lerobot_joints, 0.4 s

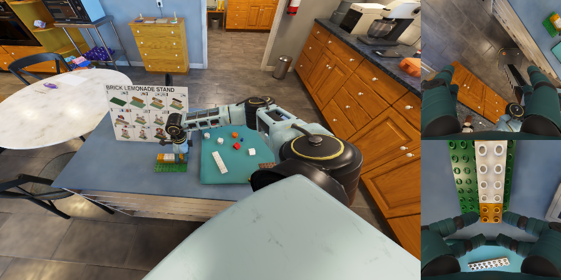R joints 60 43 -83 91 -109 78 -90, 464 -188 38, -6 3 -100, 76 -65 -6, 30, tips 19 -24 109, 19 23 108, -19 15 106, -19 -15 106. L joints 2 135 27 86 139 -113 108, 356 354 564, 0 0 -100, 0 -100 0, 112, tips 19 66 131, 19 -66 131, -19 -66 131, -19 66 131. Torso joints 803. Base. Head -41 52. Camera 110 -49 646, 46 -40 -79, -66 -75 0
{"right_j1.pos": 60.2, "right_j2.pos": 43.0, "right_j3.pos": -82.8, "right_j4.pos": 91.4, "right_j5.pos": -108.7, "right_j6.pos": 78.1, "right_j7.pos": -90.4, "right_grip.pos": 27, "right_thumb_x.pos": 18.6, "right_thumb_y.pos": -23.6, "right_thumb_z.pos": 109.5, "right_index_x.pos": 18.6, "right_index_y.pos": 22.7, "right_index_z.pos": 108.4, "right_middle_x.pos": -18.6, "right_middle_y.pos": 15.4, "right_middle_z.pos": 105.6, "right_ring_x.pos": -18.6, "right_ring_y.pos": -15.4, "right_ring_z.pos": 105.6, "left_j1.pos": 2.0, "left_j2.pos": 135.5, "left_j3.pos": 27.1, "left_j4.pos": 86.5, "left_j5.pos": 138.6, "left_j6.pos": -113.2, "left_j7.pos": 107.9, "left_grip.pos": 100, "left_thumb_x.pos": 18.6, "left_thumb_y.pos": 66.1, "left_thumb_z.pos": 131.1, "left_index_x.pos": 18.6, "left_index_y.pos": -66.1, "left_index_z.pos": 131.0, "left_middle_x.pos": -18.6, "left_middle_y.pos": -66.1, "left_middle_z.pos": 131.0, "left_ring_x.pos": -18.6, "left_ring_y.pos": 66.1, "left_ring_z.pos": 131.1, "t1.pos": 803.4, "forward.pos": 0.0, "left.pos": 0.0, "turn_left.pos": 0.0, "pan.pos": -41.4, "tilt.pos": 52.4}

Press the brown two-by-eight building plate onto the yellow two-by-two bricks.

{"right_j1.pos": 60.4, "right_j2.pos": 55.3, "right_j3.pos": -82.5, "right_j4.pos": 104.5, "right_j5.pos": -110.6, "right_j6.pos": 77.8, "right_j7.pos": -89.6, "right_grip.pos": 31, "right_thumb_x.pos": 18.6, "right_thumb_y.pos": -26.0, "right_thumb_z.pos": 110.0, "right_index_x.pos": 18.6, "right_index_y.pos": 25.9, "right_index_z.pos": 110.3, "right_middle_x.pos": -18.6, "right_middle_y.pos": 24.8, "right_middle_z.pos": 109.5, "right_ring_x.pos": -18.6, "right_ring_y.pos": -24.8, "right_ring_z.pos": 109.4, "left_j1.pos": 2.1, "left_j2.pos": 135.5, "left_j3.pos": 27.1, "left_j4.pos": 86.6, "left_j5.pos": 138.7, "left_j6.pos": -113.1, "left_j7.pos": 108.0, "left_grip.pos": 100, "left_thumb_x.pos": 18.6, "left_thumb_y.pos": 66.1, "left_thumb_z.pos": 131.1, "left_index_x.pos": 18.6, "left_index_y.pos": -66.1, "left_index_z.pos": 131.0, "left_middle_x.pos": -18.6, "left_middle_y.pos": -66.1, "left_middle_z.pos": 131.0, "left_ring_x.pos": -18.6, "left_ring_y.pos": 66.1, "left_ring_z.pos": 131.1, "t1.pos": 803.6, "forward.pos": -0.1, "left.pos": 0.0, "turn_left.pos": 0.0, "pan.pos": -41.2, "tilt.pos": 52.4}
